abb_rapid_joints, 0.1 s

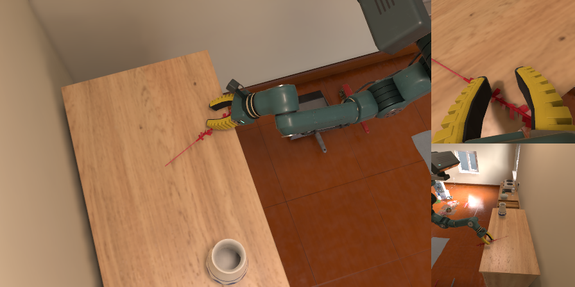R joints -2 -25 61 71 -23 -62 29, 499 -116 36, 69 -31 -65, -41 -91 0, 36. Torso joints 355. Camera 662 421 1271, -11 -34 -93, -96 29 1
MoveAbsJ [-2.2,-25.4,61.4,70.5,-22.6,-61.9,29.0], vmax, fine, tool0;
g_MoveTo 36.3;
Set_torso [354.7];

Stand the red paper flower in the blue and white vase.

MoveAbsJ [5.4,-31.6,65.3,75.9,-3.4,-60.1,4.3], vmax, fine, tool0;
g_MoveTo 35.4;
